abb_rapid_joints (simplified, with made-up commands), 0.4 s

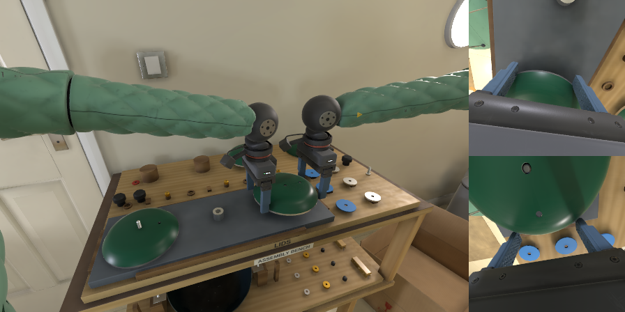R joints 110 48 -104 126 -79 84 -14, 611 -153 82, 0 -1 -100, 100 0 0, 91. L joints 115 31 -109 120 106 -76 -6, 611 14 82, -1 1 -100, 100 0 -1, 91. Torso joints 472. Base. Camera 182 187 455, 85 -23 -47, -28 -96 -4
T_ROB_R: MoveAbsJ [110.1,48.4,-103.8,126.0,-79.4,84.0,-14.4], v10, fine, tool0;
T_ROB_R: g_MoveTo 90.7;
T_ROB_L: MoveAbsJ [115.3,30.5,-108.8,120.3,106.0,-75.8,-5.8], v10, fine, tool0;
T_ROB_L: g_MoveTo 90.8;
Set_torso [472.2];
Set_base [0.0,0.0,0.0];

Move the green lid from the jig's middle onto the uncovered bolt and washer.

T_ROB_R: MoveAbsJ [109.2,48.3,-103.8,126.2,-79.9,82.9,-14.0], v30, fine, tool0;
T_ROB_R: g_MoveTo 89.6;
T_ROB_L: MoveAbsJ [114.4,30.5,-108.9,120.7,104.9,-74.6,-5.6], v30, fine, tool0;
T_ROB_L: g_MoveTo 89.7;
